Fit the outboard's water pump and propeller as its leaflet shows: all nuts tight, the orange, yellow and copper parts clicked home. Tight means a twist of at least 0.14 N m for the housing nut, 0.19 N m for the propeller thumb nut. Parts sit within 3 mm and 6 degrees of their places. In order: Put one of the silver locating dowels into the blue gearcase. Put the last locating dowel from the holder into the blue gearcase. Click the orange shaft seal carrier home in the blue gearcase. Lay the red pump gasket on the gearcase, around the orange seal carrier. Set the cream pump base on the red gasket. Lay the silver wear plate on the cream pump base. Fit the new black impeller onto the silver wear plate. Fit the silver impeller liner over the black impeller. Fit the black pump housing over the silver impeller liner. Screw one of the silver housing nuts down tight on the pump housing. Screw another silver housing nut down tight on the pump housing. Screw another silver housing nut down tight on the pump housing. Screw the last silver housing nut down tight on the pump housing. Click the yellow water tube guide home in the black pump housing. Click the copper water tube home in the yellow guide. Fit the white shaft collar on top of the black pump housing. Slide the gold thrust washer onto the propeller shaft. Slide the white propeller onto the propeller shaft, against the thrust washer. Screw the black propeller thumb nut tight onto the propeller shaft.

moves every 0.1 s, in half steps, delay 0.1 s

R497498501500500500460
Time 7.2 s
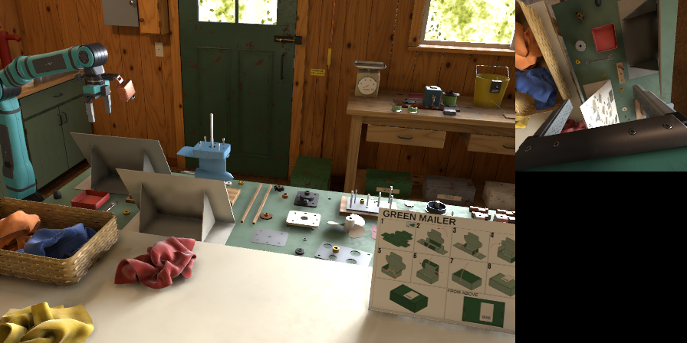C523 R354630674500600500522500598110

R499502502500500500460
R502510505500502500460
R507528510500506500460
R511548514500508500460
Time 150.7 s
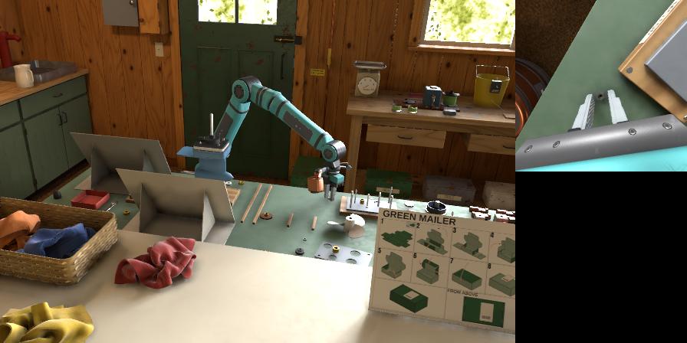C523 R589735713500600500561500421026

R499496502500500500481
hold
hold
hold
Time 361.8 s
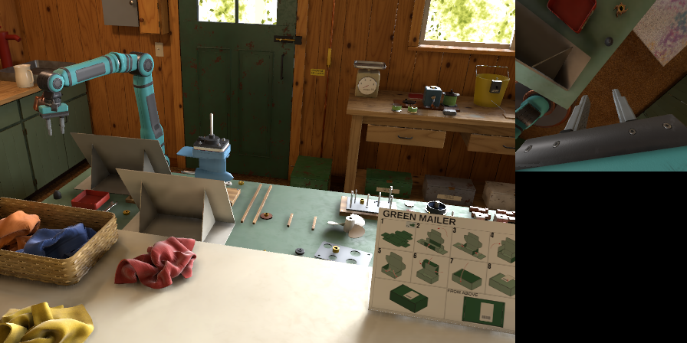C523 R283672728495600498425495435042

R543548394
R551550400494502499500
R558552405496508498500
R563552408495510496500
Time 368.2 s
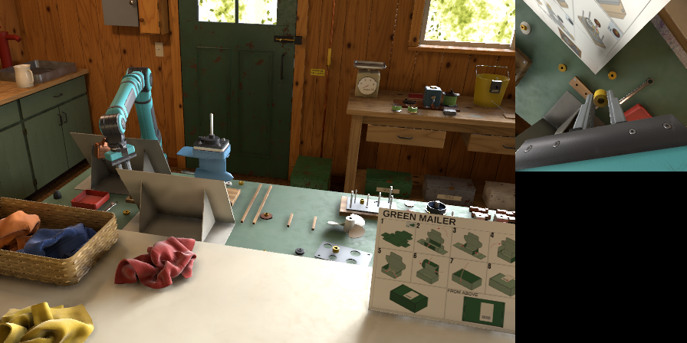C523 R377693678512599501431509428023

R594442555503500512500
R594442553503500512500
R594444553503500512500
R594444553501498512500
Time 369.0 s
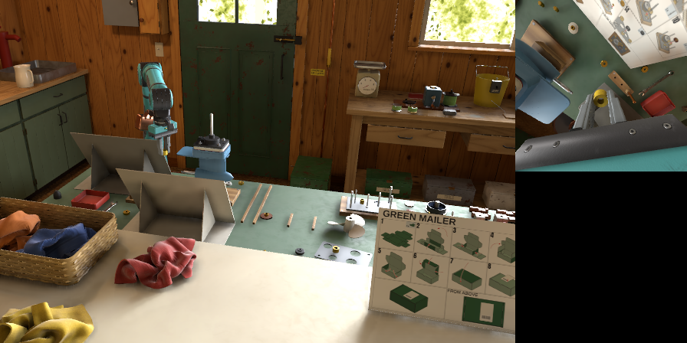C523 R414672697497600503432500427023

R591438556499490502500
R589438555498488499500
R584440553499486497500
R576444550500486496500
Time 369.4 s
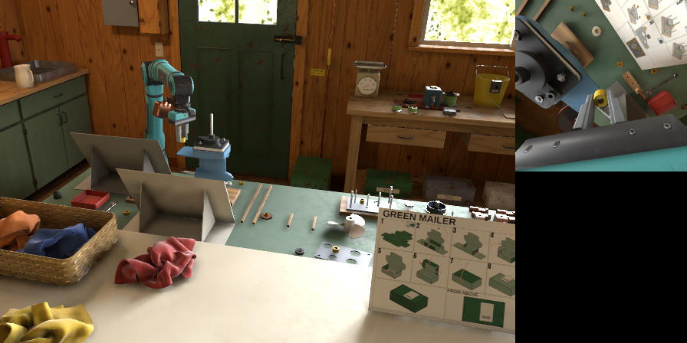C523 R431661707496600502437499422023

R566452543498488495500
R555458538498488495500
R543466530498490495500
R533472524500492496500
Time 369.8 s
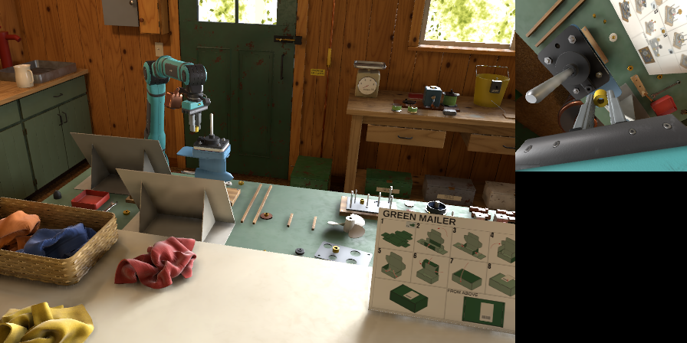C523 R442653714499600500444499417023

R521484516
R512492512499496497500
R505500509
R499502508
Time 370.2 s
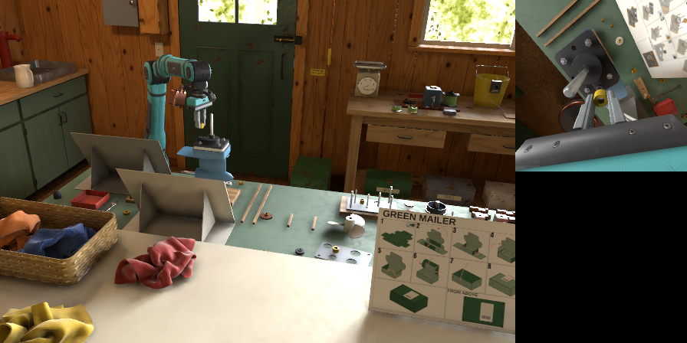C523 R445652716500600500446500416023

R497504507
R496506505
R496506505
R496504505
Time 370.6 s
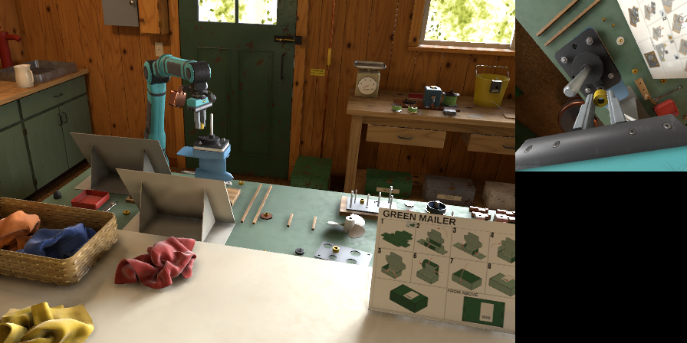C523 R445653716500600500446500416023

hold
hold
hold
R498506504
R498516505
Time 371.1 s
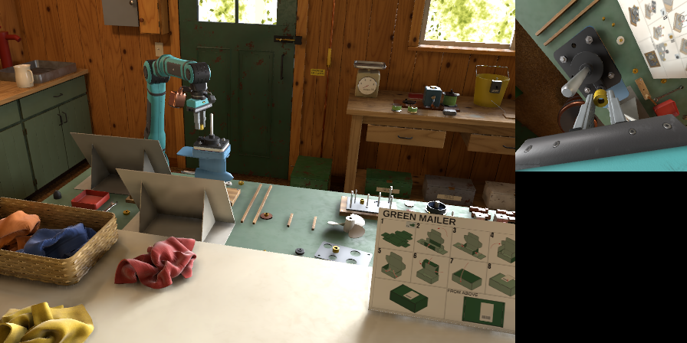C523 R445654716500600500446500416023

R498526505501500503500
R495530506
R496532505
R495528506
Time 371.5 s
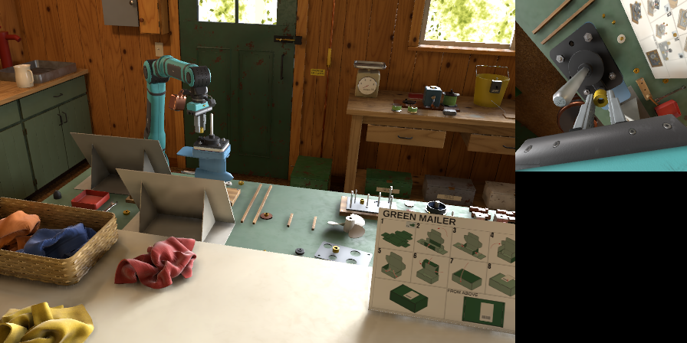C523 R444659717499600500446500416023

R498520505
R498514504
hold
hold
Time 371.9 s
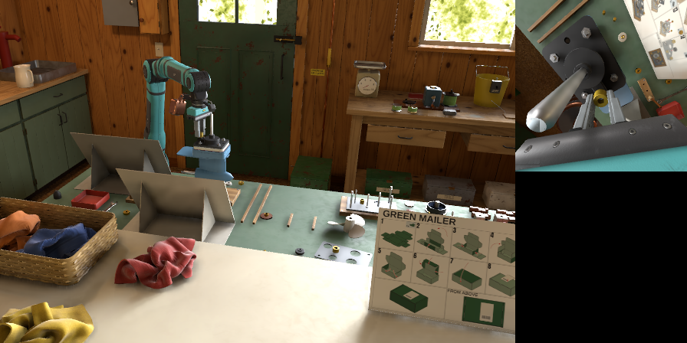C523 R444663718499600500446500416023

hold
R497502501
hold
R500500500
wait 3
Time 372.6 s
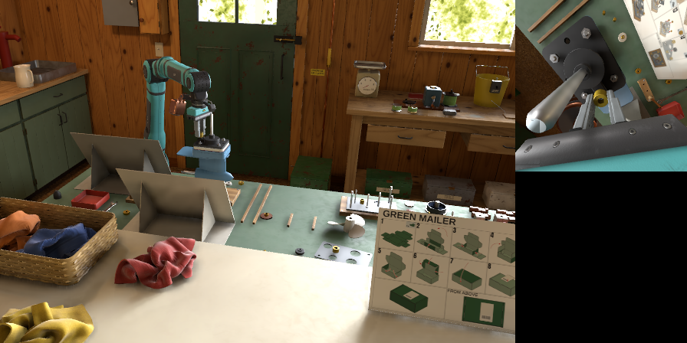C523 R444663717499600500446500416023

R500500504
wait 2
R498500505
hold
R496500505
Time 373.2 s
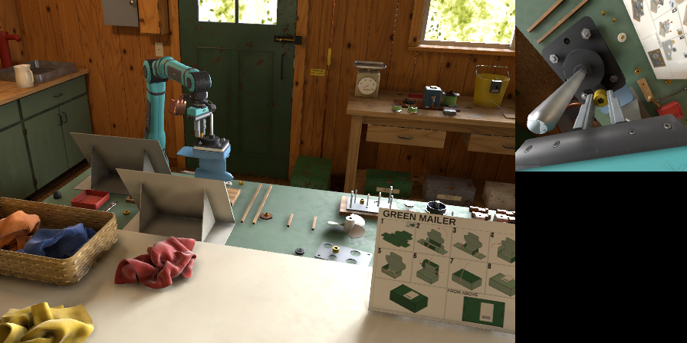C523 R444663717499600500446499416023

hold
R497500503
R497498501
hold
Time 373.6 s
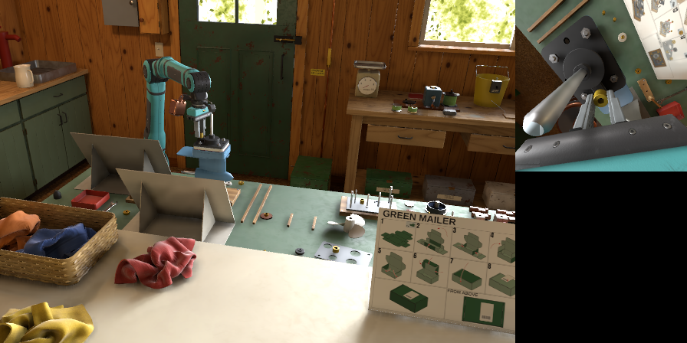C523 R444663717499600500446500416023

R500498500
hold
R501496503
R500496504
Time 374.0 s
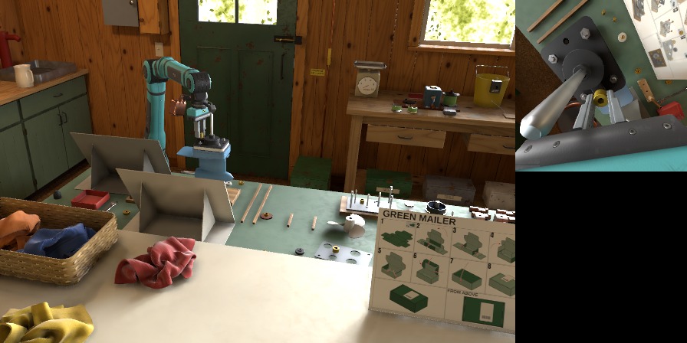C523 R444664717499600501446500416023

R502496505
R499496506
hold
R497496507
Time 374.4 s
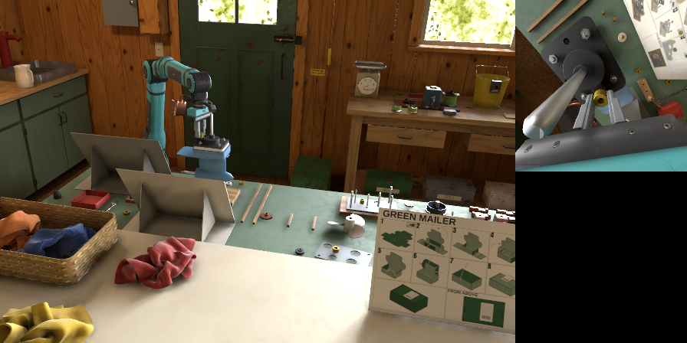C523 R444663717499600500446499416023

hold
R496498505
hold
R497496503
R498496504
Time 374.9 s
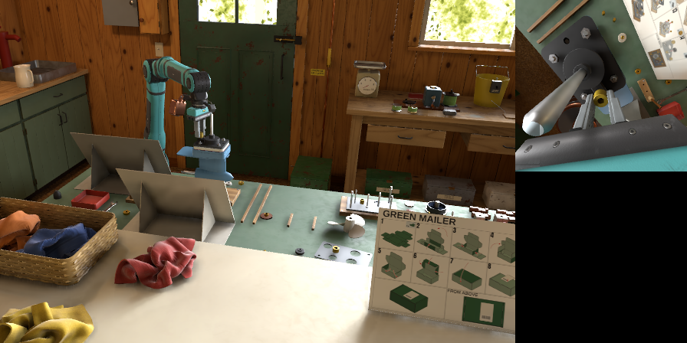C523 R444663717499600500446500416023

hold
hold
R498502504
R499506502
R499512502
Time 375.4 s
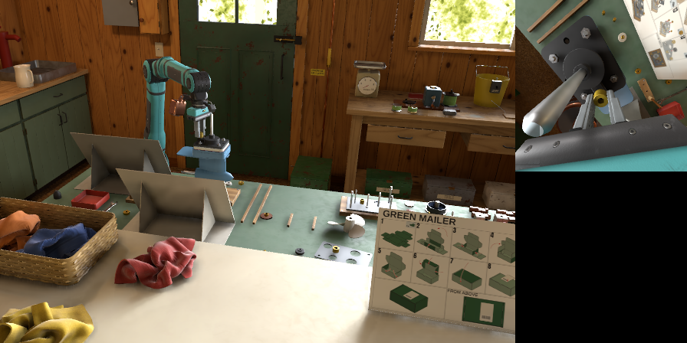C523 R444664717499600500446500416023

R498514504
R498514504
R498518504
hold
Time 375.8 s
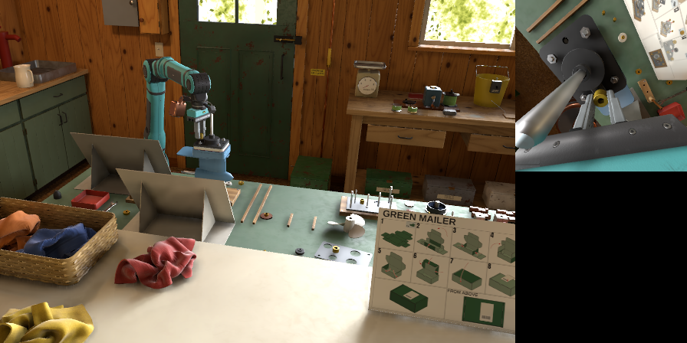C523 R444665717500600500446499416023

hold
R498508504
R498502504
R498496504
R498490504
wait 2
R498490504500500500510
hold
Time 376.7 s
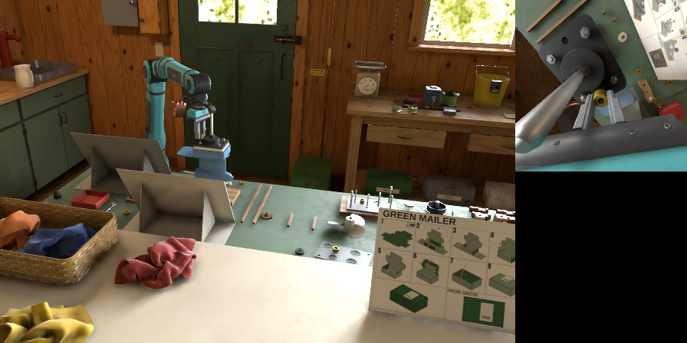C523 R444665717499600500446500416023

hold
hold
R499496502
R499488502
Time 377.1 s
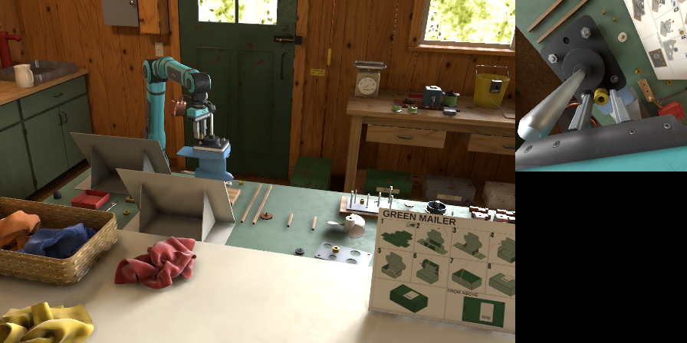C523 R444664717499600500446500416033

R495478502
R482466496499496497500
R464460488499488497497
R436472478500478496500
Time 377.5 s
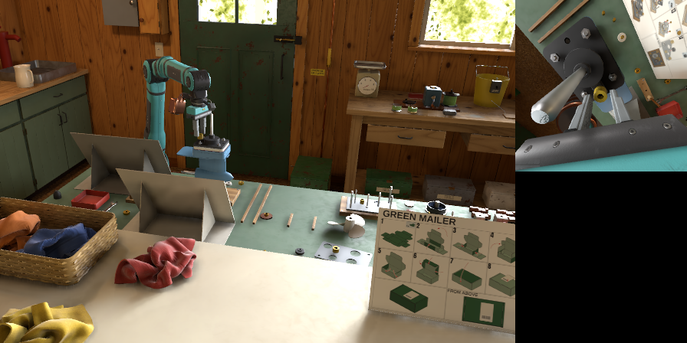C523 R443660717500600500447500415033

R409492468501472494500
R396514464504468495500
R393530465506468496500
R397546465510468498500
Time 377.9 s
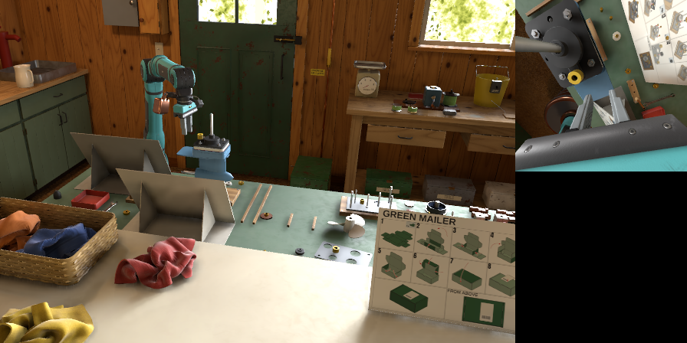C523 R426659711503600502464503407030

R399554466512470499500
R401560466512472499500
R404564470512474499500
R404566474509476500500
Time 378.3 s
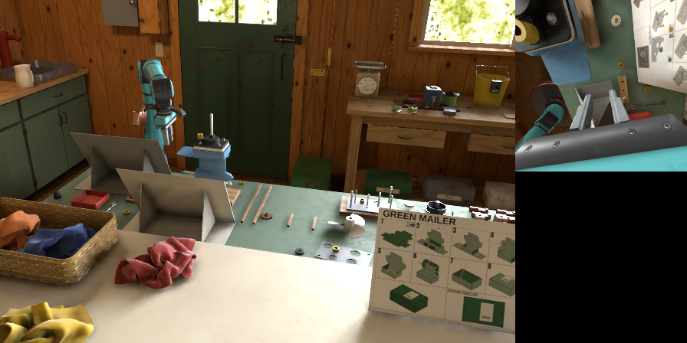C523 R408670704504599510483511402030

R404568479504480500500
R406570484500482500500
R406570489496484500500
R413568494490488502500
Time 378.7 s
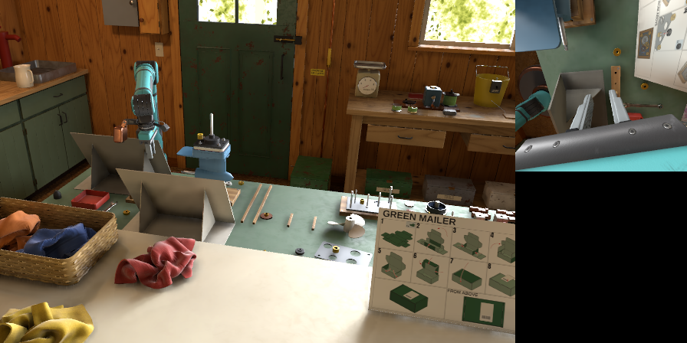C523 R390684700503599514497514401030

R420564497488490503500
R432554500485494504500
R442546502485496504500
R454536504488498503500
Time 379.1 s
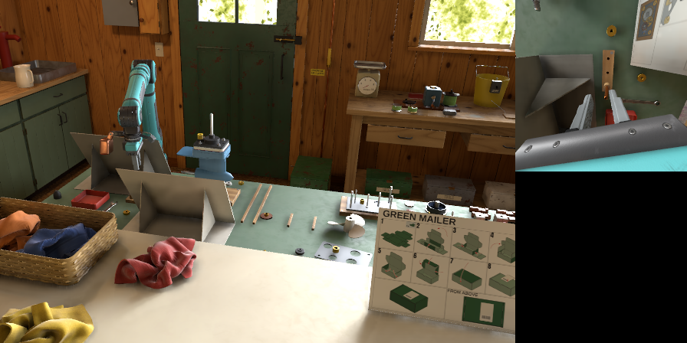C523 R376696699502600507503507400030

R463530505490498502500
R474520504493498501500
R485510504493500501500
R492504503
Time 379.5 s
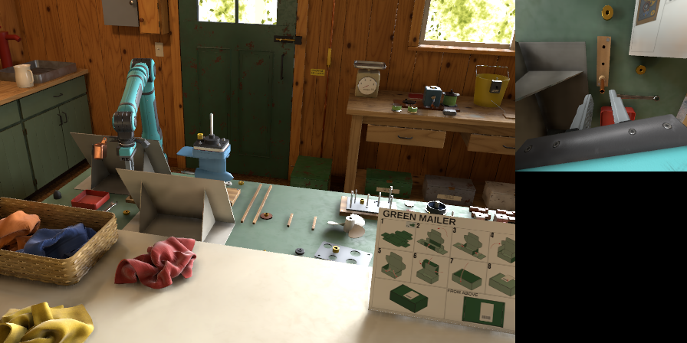C523 R369702700500600501504501400030

hold
hold
hold
R500504500
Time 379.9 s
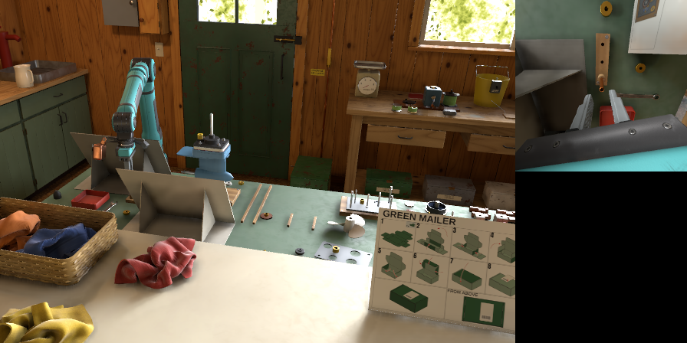C523 R369702700500600500504500400030

R500514500500498500500
R500528500
R500536500
R500536500
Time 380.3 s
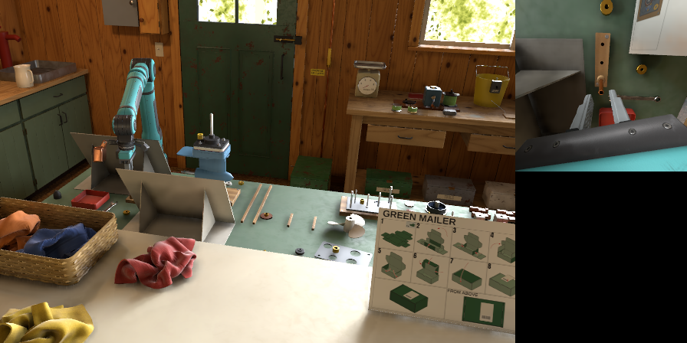C523 R369707699500600500505500400030

R500532500
R499530502
R498530504
R499526502
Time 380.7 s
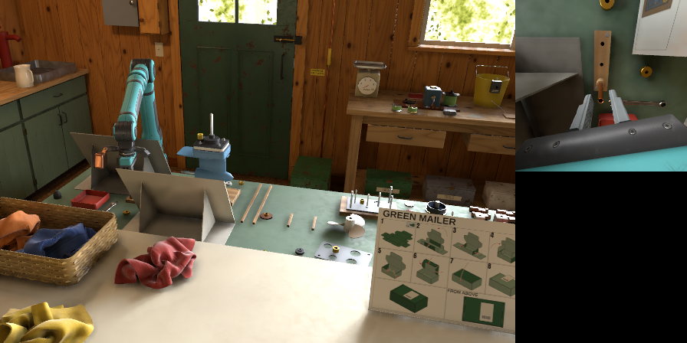C523 R369714699500600500505500400030

R499520502
R499512502
hold
hold
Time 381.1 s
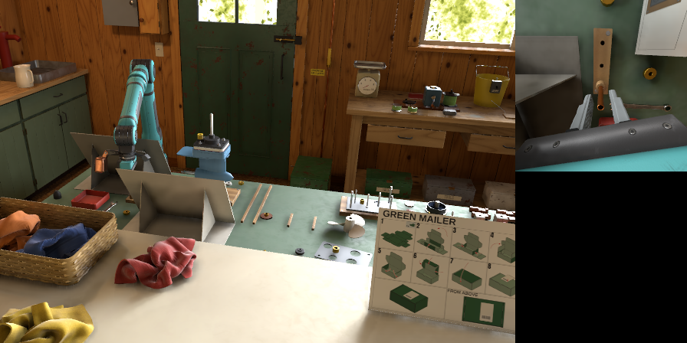C523 R369717699500600500505500400030

R499496502500500500470
hold
hold
hold
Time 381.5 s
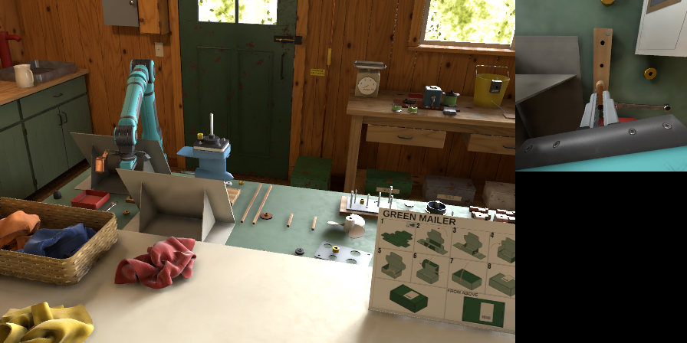C523 R369717699500600500505500400009

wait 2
R499488502
R499476502
R499456502
R501440503
